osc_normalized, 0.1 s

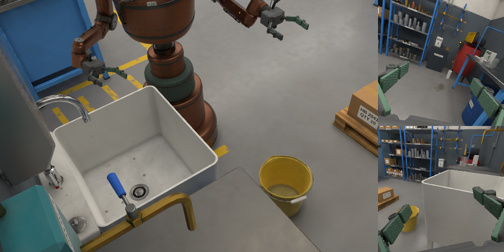R 449 -96 872, 46 89 -7, 84 -41 35, 138. L 203 702 1002, 70 71 -7, 71 -70 7, 138. Camera 1651 675 1918, -66 -24 -72, -23 97 -11

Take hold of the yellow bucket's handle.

[-0.001, 0.001, 0.000, 0.001, 0.000, 0.001, -1.00, 0.000, 0.000, 0.000, -0.001, -0.001, 0.000, -0.42]
